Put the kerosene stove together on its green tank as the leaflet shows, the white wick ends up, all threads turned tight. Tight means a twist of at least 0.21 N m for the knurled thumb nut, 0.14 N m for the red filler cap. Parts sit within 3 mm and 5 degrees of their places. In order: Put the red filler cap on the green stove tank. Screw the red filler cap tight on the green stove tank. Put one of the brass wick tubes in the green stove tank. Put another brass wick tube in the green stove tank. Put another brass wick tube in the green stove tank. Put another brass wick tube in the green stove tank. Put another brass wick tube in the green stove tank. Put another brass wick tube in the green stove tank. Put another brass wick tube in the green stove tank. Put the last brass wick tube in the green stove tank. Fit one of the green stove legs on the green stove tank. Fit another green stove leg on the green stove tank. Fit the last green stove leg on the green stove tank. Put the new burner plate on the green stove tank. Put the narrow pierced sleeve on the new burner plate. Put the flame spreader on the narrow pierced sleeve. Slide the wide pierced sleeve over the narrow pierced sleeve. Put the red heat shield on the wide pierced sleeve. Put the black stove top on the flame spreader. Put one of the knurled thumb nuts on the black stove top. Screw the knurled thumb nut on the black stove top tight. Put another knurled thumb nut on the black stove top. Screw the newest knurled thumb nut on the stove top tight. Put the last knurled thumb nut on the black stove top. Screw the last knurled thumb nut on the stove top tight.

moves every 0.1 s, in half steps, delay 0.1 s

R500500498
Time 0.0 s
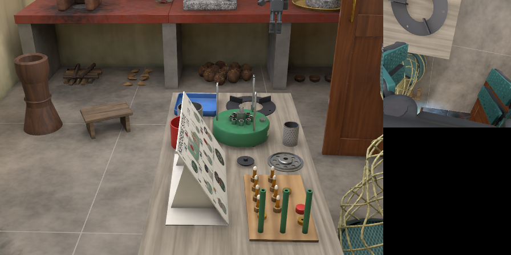C527 R592651779500600500515500599112e697587838

B500500505
B500500518
B500500535
R495498495 B500500550
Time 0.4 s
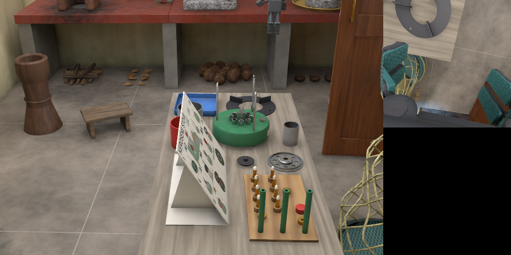C527 R588651774499600500512500599112e693587838

B500500560
B500500564
R501498496 B500500563
R502500498 B500500559
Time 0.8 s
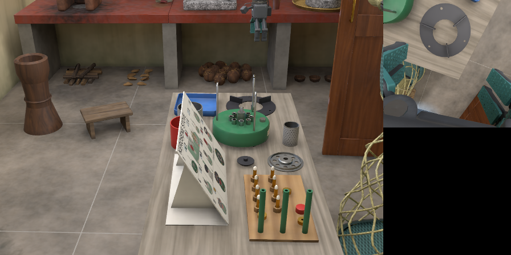C527 R568651748500600500493500600112e661586830

B500500549
B500500534
R502498502 B500500516
R505496505
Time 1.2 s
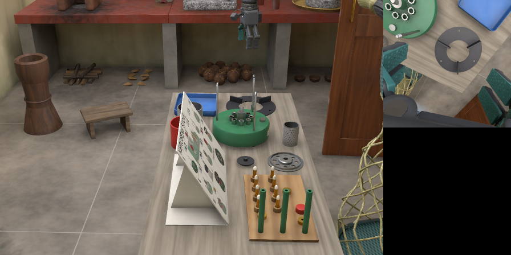C527 R557651727500600500481499598112e635586819

hold
R502500500
hold
hold
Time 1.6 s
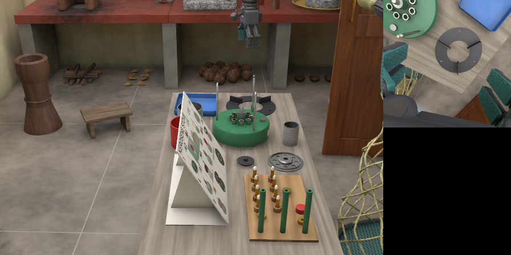C527 R557651728500600500481500598112e635587819

hold
hold
hold
hold
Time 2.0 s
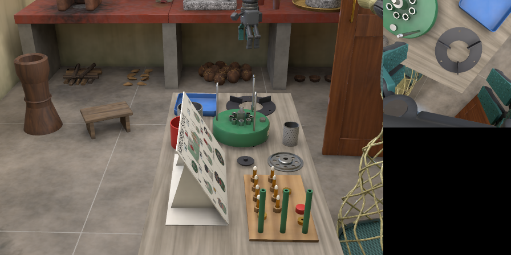C527 R557651728500600500481500598112e635587819

hold
R500498498
R497498496
R495496493502500500500
R492494489
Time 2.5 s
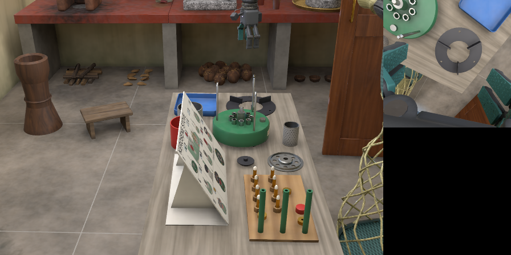C527 R557651728500600500481500598112e635586819

R490492487502502502500
R488492484502502502500
R485490480504500501500
R481490478504502501500e473488484
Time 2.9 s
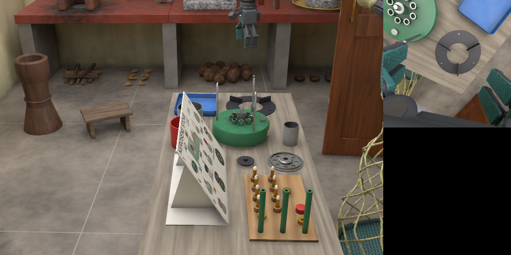C527 R554649725499600502482498598112e631583817

R478488475505502503500
R478488471
R477488465504502501500
R476488459505502503500e459478465
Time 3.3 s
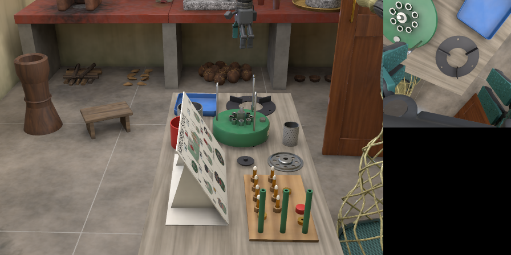C527 R549647719498600505483495598112e625579812

R473486455505500503500e459480465
R475486451505502503500e454478458
R474486447505502503500e453476456
R473488439505500503500e451478452
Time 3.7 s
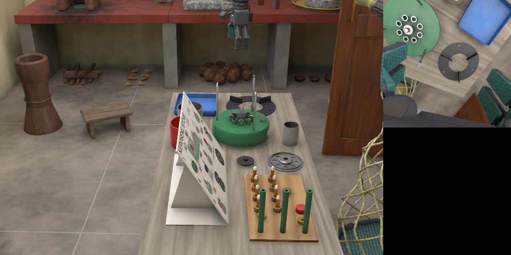C527 R544645709496599509485490598112e615574804

R475490435505500503500e450480448
R476490429503500506500e450480445
R477490424503500506500e449482441
R478492418503500504500e449482437
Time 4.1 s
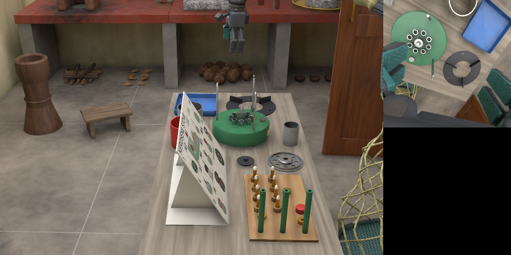C527 R538642695493599512485487598112e604569792

R480496414503500504500e448486431
R485498409e449488428
R488498403501500504500e449492426
R492500400e451496424
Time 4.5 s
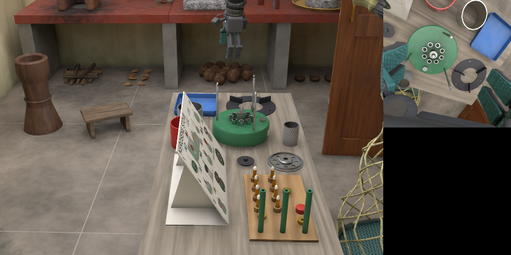C527 R534642675491599514485485598112e592566776

R496502398499500504500e455498424
R501506393e456500417
R507506392498498502500e458504415
R513508389e460508415
